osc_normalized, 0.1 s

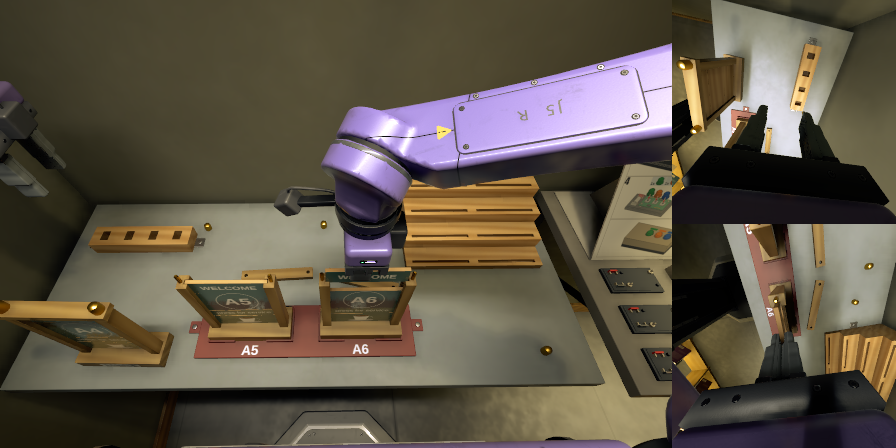R 339 -39 242, 0 0 -100, 100 0 0, 5. L 472 429 301, 0 0 -100, 100 0 0, 46. Head -1 54. Camera 123 -1 656, 58 -1 -81, -2 -100 0

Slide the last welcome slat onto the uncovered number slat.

[0.000, 0.001, -0.029, 0.000, 0.000, 0.000, 1.00, 0.000, 0.000, 0.000, 0.000, 0.000, 0.000, 0.03, 0.000, 0.000]
